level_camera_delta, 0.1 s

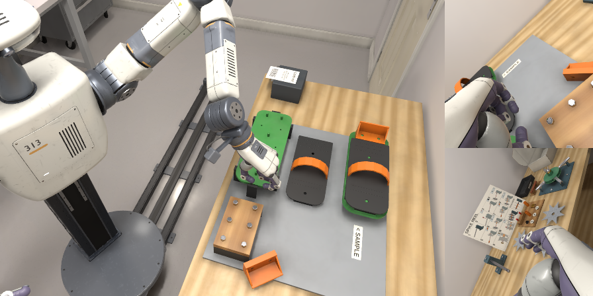R -305 552 113, 97 20 14, 7 29 -95, 96, tips 15 -12 123, 21 106 124, 4 106 125, -13 107 122, -28 104 102. L 88 734 499, 0 100 0, -90 0 44, 11, tips 17 -29 106, 18 -66 108, 6 -44 75, -10 -40 66, -22 -39 60. Base. Camera 880, -1 76 65, 100 1 0

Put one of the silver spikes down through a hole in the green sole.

R500500501500500500500 L500532501500500500499t500500500m500500500r500500500l501500500 B500500500
